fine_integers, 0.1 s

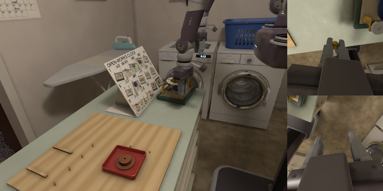R 432 -304 212, 0 0 -100, 60 -80 0, 60. L 416 101 111, 2 0 -100, -30 -95 0, 14. Base. Camera 208 851 478, 44 -78 -44, -88 -46 -6
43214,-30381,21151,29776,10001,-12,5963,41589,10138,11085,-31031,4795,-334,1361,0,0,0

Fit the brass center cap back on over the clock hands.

43226,-30376,21155,29776,10001,-2,5963,43005,7136,14612,-30956,5294,-112,0,1,-5,-1
